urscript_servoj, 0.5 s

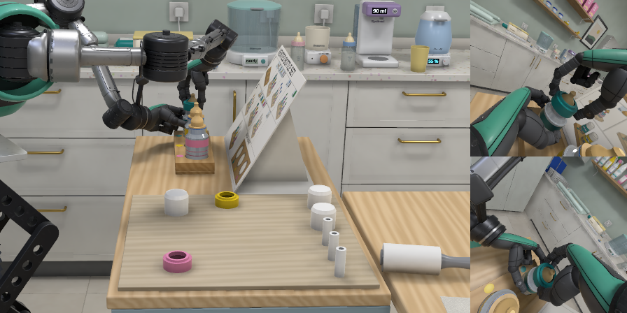R joints 90 28 -88 67 118 -66 -59, 563 -42 123, 3 2 -100, 0 100 2, 44, tips 15 16 124, 23 75 125, 5 75 125, -10 42 56, -22 42 51. L joints 101 0 -134 96 -157 85 32, 558 -41 65, 80 -48 -36, -51 -86 -1, 49, tips 16 -15 124, 24 -80 125, 6 -79 125, -10 -43 56, -22 -42 51. Torso joints 312. Base. Camera -542 -1703 642, 57 76 -32, 80 -59 2
servoj([1.5761, 0.4893, -1.5333, 1.1685, 2.0597, -1.1505, -1.0235]) # right
rq_move(137) # right
set_thumb([0.015, 0.016, 0.124]) # right
set_index([0.023, 0.075, 0.125]) # right
set_middle([0.005, 0.075, 0.125]) # right
set_ring([-0.010, 0.042, 0.056]) # right
set_little([-0.022, 0.042, 0.051]) # right
servoj([1.7575, 0.0005, -2.3447, 1.6775, -2.7470, 1.4845, 0.5537]) # left
rq_move(124) # left
set_thumb([0.016, -0.015, 0.124]) # left
set_index([0.024, -0.080, 0.125]) # left
set_middle([0.006, -0.079, 0.125]) # left
set_ring([-0.010, -0.043, 0.056]) # left
set_little([-0.022, -0.042, 0.051]) # left
set_torso([0.312])
set_base([0.000, 0.000, 0.0000])

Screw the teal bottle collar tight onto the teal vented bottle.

servoj([1.5663, 0.4910, -1.5335, 1.1702, 2.0550, -1.1442, -1.0280]) # right
rq_move(176) # right
set_thumb([0.016, 0.042, 0.118]) # right
set_index([0.021, 0.064, 0.123]) # right
set_middle([0.006, 0.060, 0.121]) # right
set_little([-0.021, 0.041, 0.051]) # right
rq_move(162) # left
set_thumb([0.017, -0.042, 0.118]) # left
set_index([0.023, -0.066, 0.123]) # left
set_middle([0.006, -0.066, 0.122]) # left
set_ring([-0.010, -0.042, 0.056]) # left
set_little([-0.021, -0.041, 0.051]) # left
set_base([0.000, 0.000, -0.0003])
